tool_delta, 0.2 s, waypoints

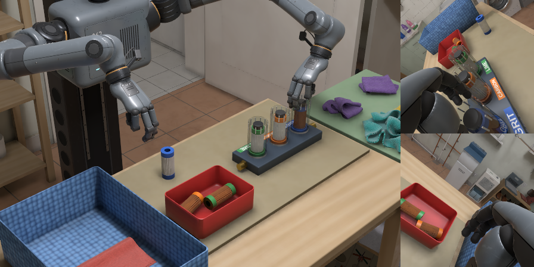R -157 912 1442, 0 100 -1, 65 0 -76, 48, tips 17 14 123, 26 79 125, 6 79 125, -13 40 67. L 302 1006 1759, 1 100 0, 63 0 78, 68, tips 17 -5 124, 27 -89 125, 6 -89 125, -13 -40 67. Base. Camera 1990, 0 54 84, 100 1 0

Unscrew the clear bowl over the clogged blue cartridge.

R500500500500500500499t500500500i500501500m500500500r500500499 L501500501500501551499t500500500i500500500m500500500r500500500 B500500500
